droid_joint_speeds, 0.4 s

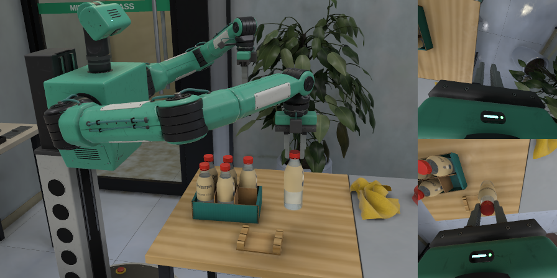R joints 102 21 -94 75 -81 93 -40, 682 -91 1022, 1 -2 -100, 100 7 1, 30. L joints 100 70 -71 114 106 -115 49, 464 384 1120, 0 0 -100, -2 100 0, 15. Torso joints 575. Base. Camera 724 -1222 1493, -23 91 -35, 97 24 -4

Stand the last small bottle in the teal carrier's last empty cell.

[0.16, 0.17, 0.10, 0.72, 0.17, 0.07, 0.57, 0.78, 0.00, 0.00, 0.00, 0.00, 0.00, 0.00, 0.00, 0.87, 0.001, 0.000, 0.000, 0.000]
